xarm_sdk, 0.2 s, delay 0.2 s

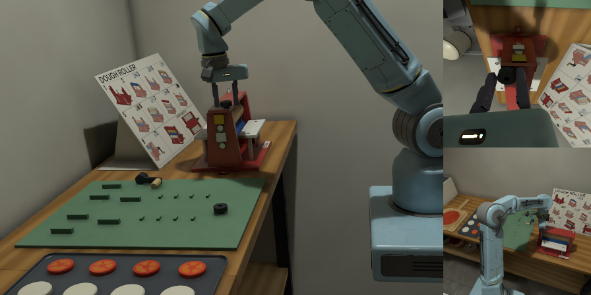R 537 -109 183, 0 0 -100, 97 25 0, 35. Base. Camera 189 1203 469, 25 -93 -29, -97 -23 -11
arm.set_servo_cartesian([537.2, -109.3, 182.8, 179.9, 0.0, 104.4])
arm.set_gripper_position(418)
base.move(0.0, 0.0, 0.0)

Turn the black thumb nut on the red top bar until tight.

arm.set_servo_cartesian([527.7, -97.3, 182.8, 179.9, 0.0, 157.2])
base.move(0.0, 0.2, 0.0)
